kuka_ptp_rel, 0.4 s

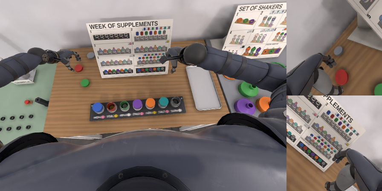R joints 43 54 -65 127 27 -76 64, 464 -181 153, 0 0 -100, 100 9 0, 64, tips 15 7 124, 23 86 125, 7 86 125, -10 40 66, -21 39 59. L joints 58 57 -87 74 80 -26 -2, 596 371 47, 0 0 -100, -94 34 0, 64, tips 15 -7 124, 24 -86 126, 6 -86 125, -10 -40 66, -21 -39 60. Torso joints 809. Base. Head -6 69. Camera 106 -6 674, 36 -4 -93, -10 -100 0

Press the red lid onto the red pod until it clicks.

R: PTP_REL {A1 0.08, A2 -0.13, A3 -0.03, A4 -0.15, A5 0.03, A6 -0.01, A7 -0.04}
L: PTP_REL {A1 -0.20, A2 -0.22, A3 0.04, A4 -0.37, A5 0.18, A6 0.18, A7 -0.29}
L: GRIP(58.0)
L: SET_thumb({thumb_x -0.1, thumb_y -4.3, thumb_z 0.0})
L: SET_index({index_x 0.0, index_y 4.2, index_z 0.0})
L: SET_middle({middle_x 0.0, middle_y 4.2, middle_z 0.0})
